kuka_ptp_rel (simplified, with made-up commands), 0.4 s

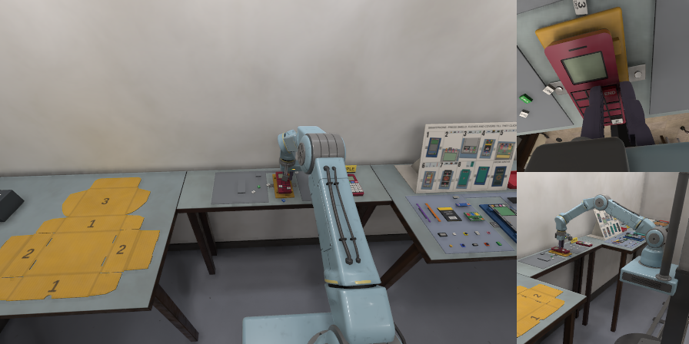R joints -1 63 3 63 -21 63 -12, 721 24 846, 0 -1 -100, -1 -100 1, 18. Torso joints 542. Camera 23 181 1535, 73 -4 -68, -5 -100 0

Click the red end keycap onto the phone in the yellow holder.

PTP_REL {A1 0.04, A2 -0.81, A3 -0.03, A4 -0.24, A5 -0.28, A6 1.25, A7 -0.53}
